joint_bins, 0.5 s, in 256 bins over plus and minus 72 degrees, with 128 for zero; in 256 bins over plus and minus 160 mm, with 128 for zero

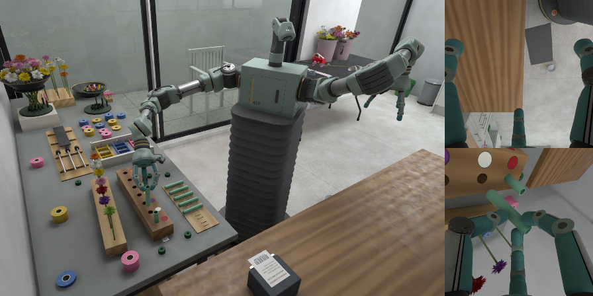R joints 70 46 -74 74 109 -46 -19, 698 -236 163, 56 53 -63, 41 48 77, 21, tips 0 -25 147, 14 5 146, -14 5 146. L joints 119 29 46 124 12 120 64, 47 503 406, 0 0 -100, 0 -100 0, 142, tips 0 82 147, 71 -41 147, -71 -41 147. Torso joints 397. Base. Camera 1363 370 858, -78 -36 -51, -44 90 4

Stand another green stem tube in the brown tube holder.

126 128 129 127 129 130 127 11 128 128 128 128 128 128 128 128 128 128 128 128 128 128 128 128 255 128 128 128 128 128 128 128 128 128 128 128 128 128
